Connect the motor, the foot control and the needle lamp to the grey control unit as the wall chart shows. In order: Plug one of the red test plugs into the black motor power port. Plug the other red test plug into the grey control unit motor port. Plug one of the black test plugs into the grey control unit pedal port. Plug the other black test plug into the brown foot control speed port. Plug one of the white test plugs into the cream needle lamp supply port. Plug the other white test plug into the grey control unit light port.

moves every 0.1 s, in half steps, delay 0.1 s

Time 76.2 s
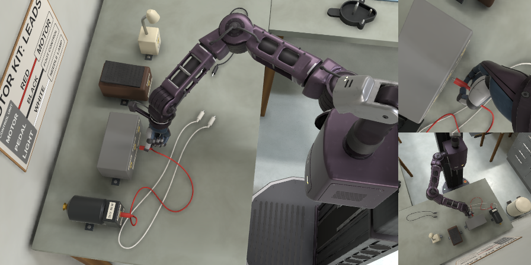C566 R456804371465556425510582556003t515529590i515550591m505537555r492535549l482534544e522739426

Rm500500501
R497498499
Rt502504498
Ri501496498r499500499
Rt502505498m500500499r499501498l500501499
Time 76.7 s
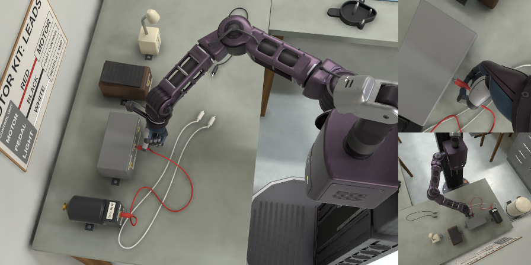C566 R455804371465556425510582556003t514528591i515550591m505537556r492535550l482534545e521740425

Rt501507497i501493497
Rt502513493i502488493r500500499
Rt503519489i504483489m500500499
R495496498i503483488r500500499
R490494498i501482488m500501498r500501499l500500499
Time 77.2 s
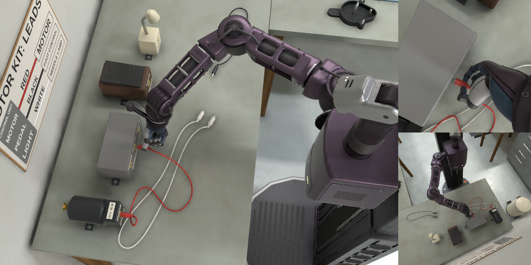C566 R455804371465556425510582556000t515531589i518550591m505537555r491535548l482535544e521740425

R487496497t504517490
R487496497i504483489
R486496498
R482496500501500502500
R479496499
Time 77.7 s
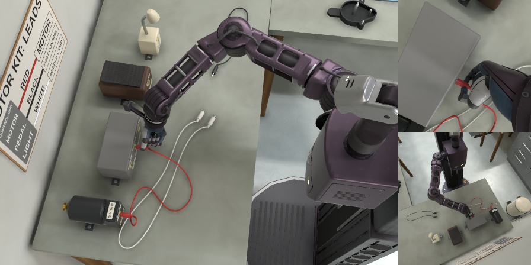C566 R453804371465556425511582556000t513531589i515550590m505538553r492536547l482535543e521740424

R479496499
R484496499
hold
hold
hold
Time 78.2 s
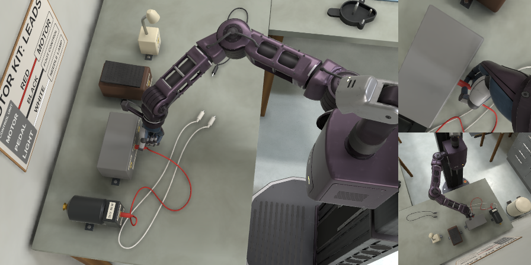C566 R452804371465556425511582556000t512531589i515550590m505538553r492536547l482535543e520741423

R493498499
R500500500
R504500500
R509500500
R508500498
R506500499t502516490i503485491r500500499
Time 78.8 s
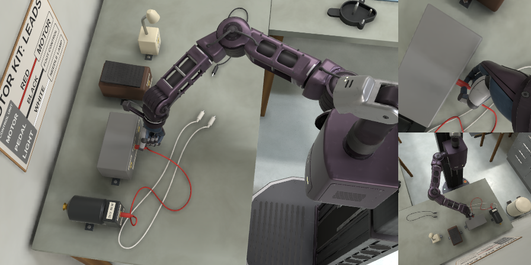C566 R453804371464556425510582556000t514531589i515549590m505538553r492536547l482535543e521740424

Rt502517490i503484491
Rt503518489i504483490
Ri503483489
Rt503518489
R504500498
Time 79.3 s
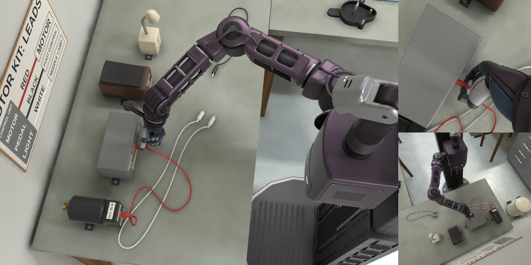C566 R453804371464556425510582556000t514531590i516549591m505538553r492536547l482535543e521740425

R502500499t502514492i502487492
Rt501505498i501495498
Rt500499500i499501500
Rt500497500i498503500
Rt500495500i499505500
Rt500492500i499507500m500499504r500499503l500499503
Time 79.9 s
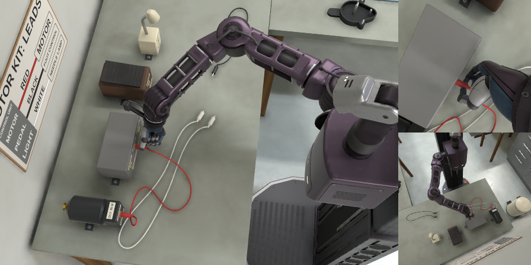C566 R453804372465556425510582556004t514528590i515551591m505538553r492536547l482535543e521740425

Rt500493500m500498506
Rt500496500m500498506r500498506l501498505
R502496499m500500505r500500504l500500503
R507490510m500501504r500500503l500500503
R514482522501498502500r500500502
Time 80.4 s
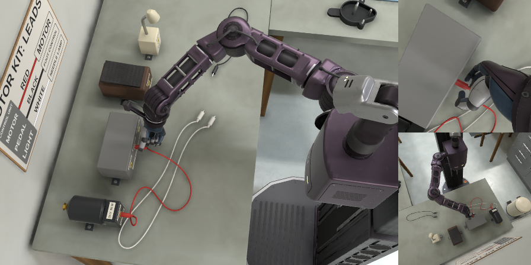C566 R453804372465556425510582556014t514521590i514558592m505536559r492534552l482533547e521740425

R523476535506490503500e525476530
R530472545513482507500m500500501r500500502
R537472555517474511500r500500501l501500501
R543476561520472512500
R547478564522470511500r500499501
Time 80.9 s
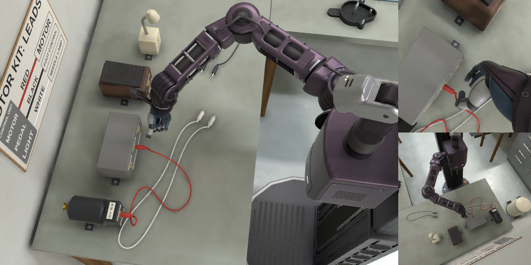C566 R459799382470560426499578563014t514521590i514558592m505537562r492534555l482534549e528735433

R547480566520470512500l500499501
R549484565521470514500
R550486566521470514500
R550488566520470512500
R550490566520472512500
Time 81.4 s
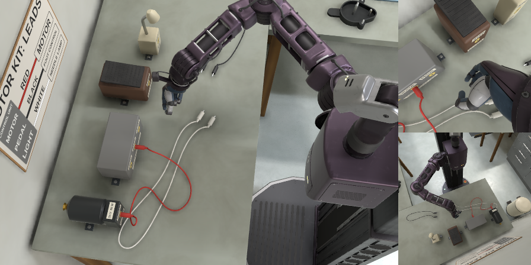C566 R472794400482570432472563572014t514521590i514558592m505537563r492533556l482533550e544732446

R552492565522472511500
R553494567522470511500
R552498565520470512500
R552498565521470514500
R551500564521470514500
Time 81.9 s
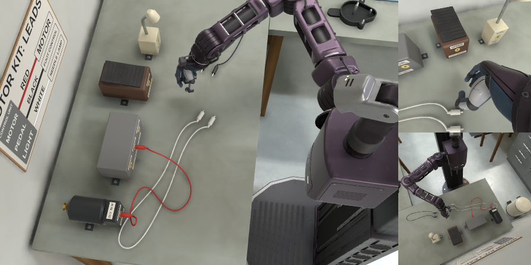C566 R486793418490581442447545572014t514521590i514558592m505537563r492533556l482533550e564734454

R552502565520470512500
R552506565520470512500
R553508563520472512500
R553512563523470513500
R553516563523470513500e577526492
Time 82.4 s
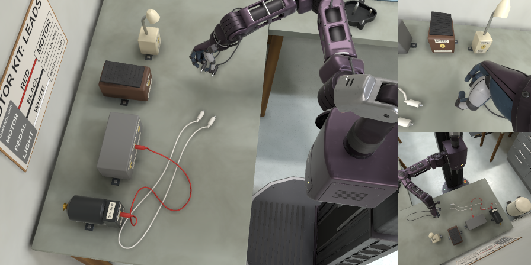C566 R499794436493589455425525561014t514521590i514558592m505537563r492533556l482533550e586739457

R549522560520470512500e569528489
R543526552520470512500e562526488
R532530535521470514500
R522534520520472512500
R511524508513482507500
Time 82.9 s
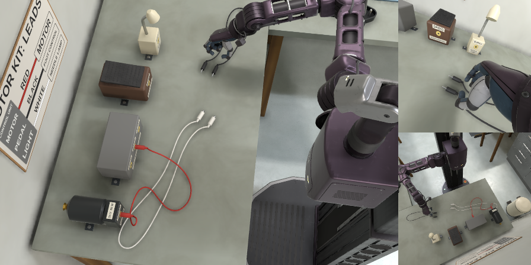C566 R511801451492595471409505541014t514521590i514558592m505537563r492533556l482533550e602745455

R503508501505494502500
hold
hold
hold
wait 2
R496500497
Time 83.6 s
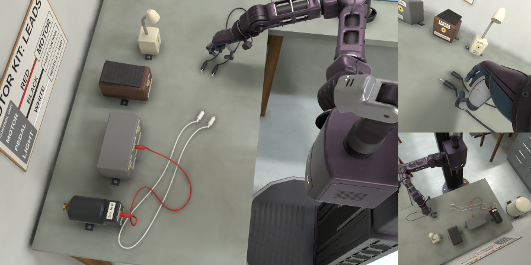C566 R513804452491597476406500534014t514521590i514558592m505537563r492533556l482533550e604746454

hold
hold
hold
R492518488500504500500
R484536479501510502500
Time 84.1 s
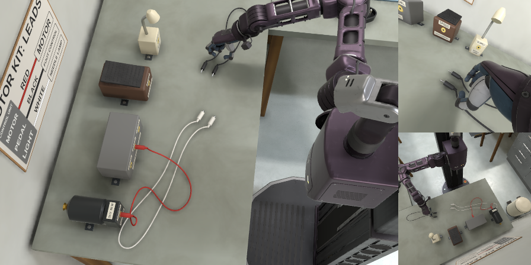C566 R512804452491597476406500535014t514521590i514558592m505537563r492533556l482533550e603745454

R482542478501510502500e467484510
R486540482500508500500
R493532486
R496520493
R500512496
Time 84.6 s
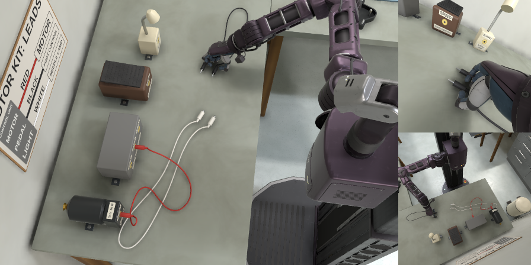C566 R509813448489597476409500540014t514521590i514558591m505537563r492533556l482533550e596743456

hold
hold
Rt501504500i500495500
hold
Rt501504500
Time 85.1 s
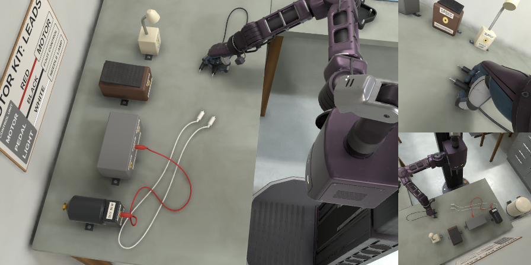C566 R509815448489597476409500540011t514522590i514556591m505537563r492533556l482533550e595743456

Ri500495500
Rt500502500
Rt500502500i501495500
Rt500503500i501495500
Rt500499500i500497500
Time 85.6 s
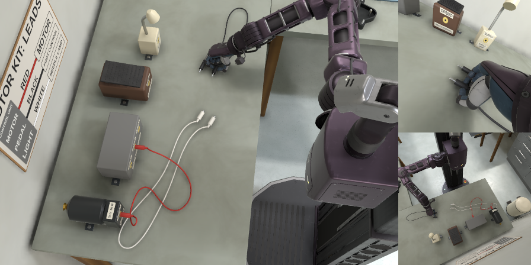C566 R509815448490597476409500540004t515526590i515550592m505537563r492533556l482533550e595743456

Rt500501499i500498499m500500499r500500499l500500499
Rt500504498i500497497m500500497r500500498l500500498
Rt501507497i501495496r500500497l501500498
Rm500500497l501500498
Rt501507498i501494498m500500497r500500497l501501498
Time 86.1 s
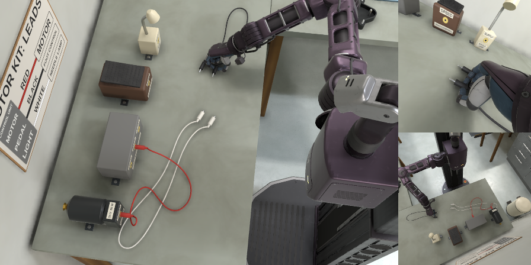C566 R509815448490597476409500540003t515527590i516548591m505537560r492533554l482533549e595743456

Rl501500498
Rm500500497r500500498l500500498
R501498497r500500498l500500498
R498486496
R496472493497504499500m500500498r500500498l500500498
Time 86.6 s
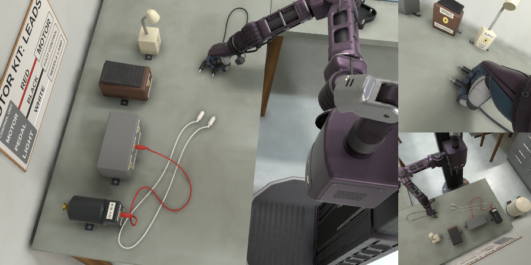C566 R509814447490597476409500540003t515527590i515548592m505537556r492533550l482533545e595743456

R492462484491514496500
R487456475484524490500
R480454461479528486500m500501498r500501499l500501499
R476456449477530487500
R471460440477530487500
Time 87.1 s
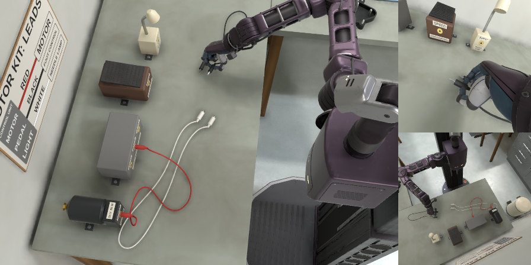C566 R506804441491594466417512555003t515527590i515548592m505538553r492534548l482534544e594742456

R467466436479530486500
R464472431479530486500r499501499l500501499
R463478429477530487500
R465482428477530487500
R465486428477530487500
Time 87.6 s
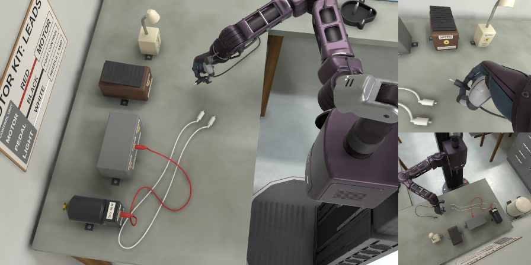C566 R497796424491586450437534570003t515527590i515548592m505538553r491535547l482535543e579739457

R463490429477530487500r500501500
R463494429477530487500
R461498430477530487500
R461500428477530487500
R459506429477530487500e428490470
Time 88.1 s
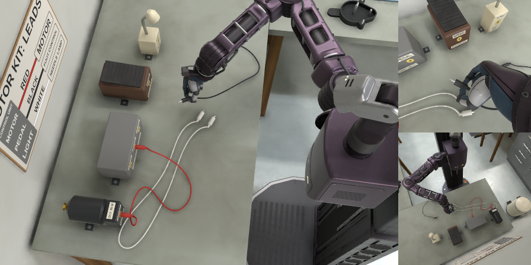C566 R487794405485576437463555575003t515527590i515548592m505538553r491536547l482535542e560736453

R460510431478530489500e431492466
R457512434478530489500e434504464
R457518439477530487500
R456522451477530487500
R460524462478530489500
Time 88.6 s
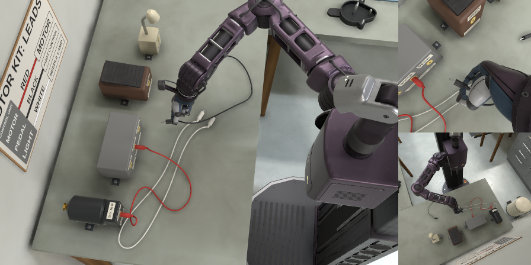C566 R475797388475565428490572568003t515527590i515548592m505538553r491536547l482535542e542736444

R467522476478530489500
R474520489480528488500
R487512496487518493500
R496504497
R502500499500502500500
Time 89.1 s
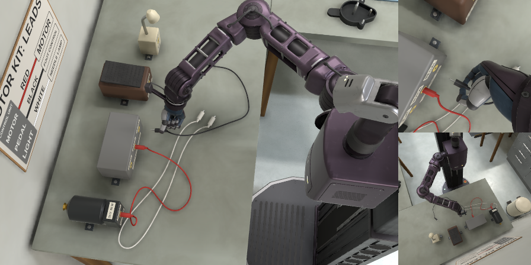C566 R468802384465556425511582556003t515527590i515548592m505538553r491536547l482535542e535741439

hold
R497500499
R484506499500502500500
R469512500499504498500
R465510502
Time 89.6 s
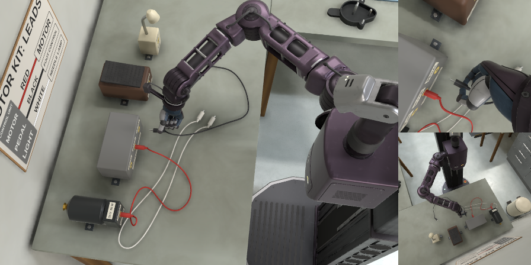C566 R465803384464556425512582556003t515527590i515548592m505538553r491536547l482535542e534741439

R472504503500502500500
R481500503
R485498501
R487498500
R487498500
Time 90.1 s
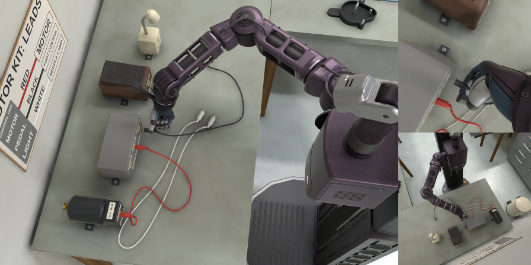C566 R459804385463556426513582555003t515527590i515548592m505538553r491536547l482535542e530743435

R490498498
hold
hold
hold
Rt502508496i501492496l500500501
Rt503514492i503487492m500500501
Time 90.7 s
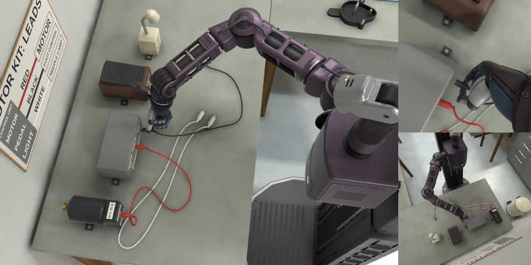C566 R457804386463556426513582555003t514527590i515548592m505538553r491536547l482535542e529743434

R495498498t504519489i504483488
R488498499
R486496498i504482488
R483496498m500500499
R483496498t504518490l500500499
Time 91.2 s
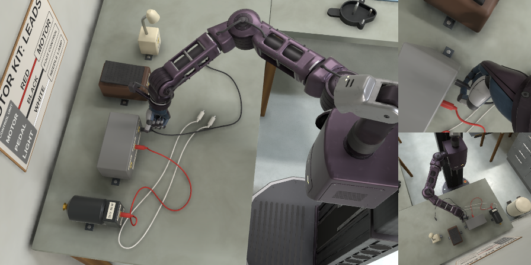C566 R456804386463556426513582555001t514529589i515548591m505538553r491536547l481535543e528744433

R479496499
R478496500
R479498499
R482496500
hold
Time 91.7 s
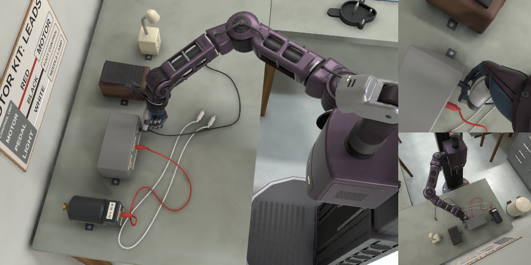C566 R454804386463556426514582556001t512530589i515548592m505538552r491536547l481535542e526744431

hold
hold
R491498500
R497500499
R504500500
R509500500
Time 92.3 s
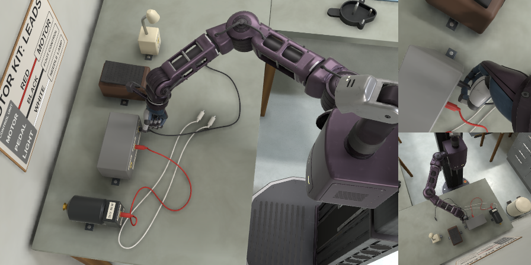C566 R454804386463556426513582555001t513530589i515548592m505538552r491536547l481535542e527744431

hold
Rt503518490i504481487
R504500500
hold
hold
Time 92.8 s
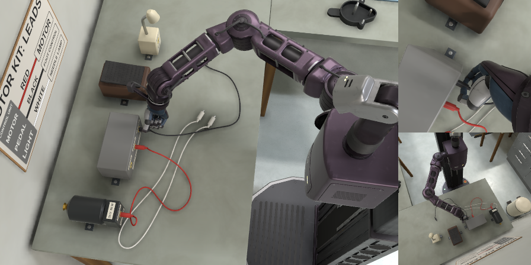C566 R455804386463556426513582555001t514529589i516548592m505538552r491536547l481535542e527744433

R502500499
Rt502514492i503486490
R502500499t501505498i501494497
Rt500499500i500501500
Rt501497500i500503500
Rt500496500i499505500
Rt500491501i499511499m500499504r500500501l501499503
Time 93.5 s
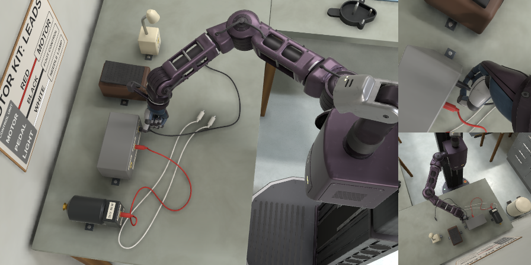C566 R455804386463556426513582555005t513526590i515550592m505538552r491536547l481535542e528744432

Rt500491501i499508499m500498506r500498505
Rt501498500m500499507r500499504l501498505
R502496499t501502500m500500505l500499502
R507488510m500500504r500500502l500500501
R513480520499502498500l500500501
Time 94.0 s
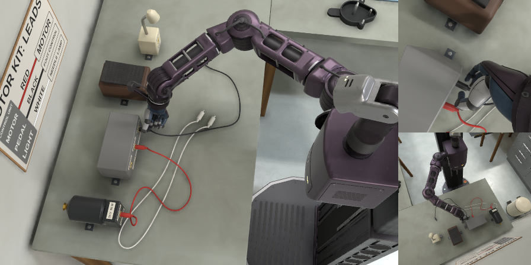C566 R455804386463556426513582555015t514520590i514558591m505536560r491535552l482533547e528744433

R518478527495510496500i500499500r500500502
R518480527489520492500r500500502
R518482527485528488500l501500501
R518486527482530487500l501500501
R520486526482532487500r500500501l500500501e528490524
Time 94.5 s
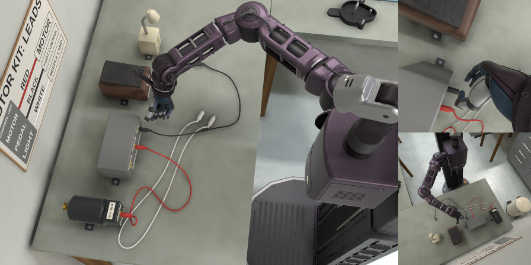C566 R459799394455552428527585545013t514521590i514558591m505536562r492534554l482533548e533742438

R524486528482532487500l500500502
R523486531482532487500
R523488531482530487500
R525490530481530485500
R526490532481532485500
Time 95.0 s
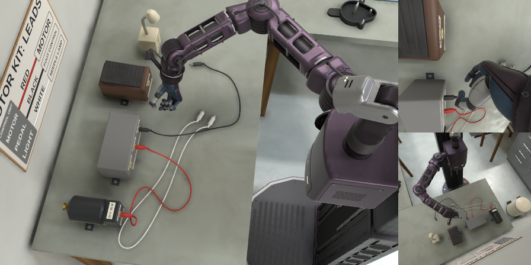C566 R464796402441547434546586520013t514521590i514558591m505536562r492534555l482533550e541741444

R524492533482532487500
R524492533482530487500
R526492532482530487500
R526492532482532487500
R523494531482532487500
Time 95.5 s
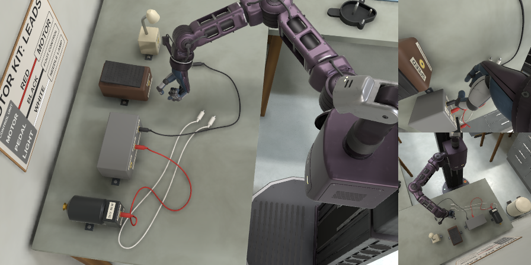C566 R470794411429545445558581491013t514521590i514558591m505536562r492534555l482533550e550741449

R523494531482530487500
R523496531482530487500
R525498530482532487500
R523498531482532487500
R524498533482532487500
